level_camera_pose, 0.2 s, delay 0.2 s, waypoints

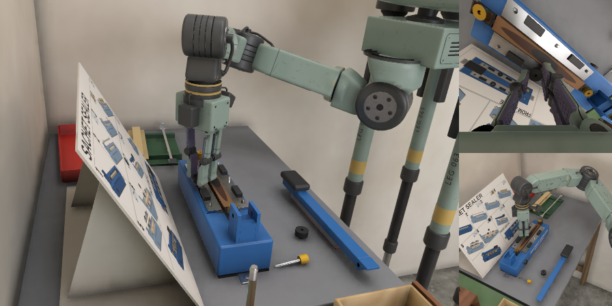R -32 345 705, 0 100 0, 80 0 -60, 24. Base. Camera 1201, 3 40 92, 100 -7 0
R492586426500600500580500440024 B500500500

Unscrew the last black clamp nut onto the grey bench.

R492587426500600500498500400029
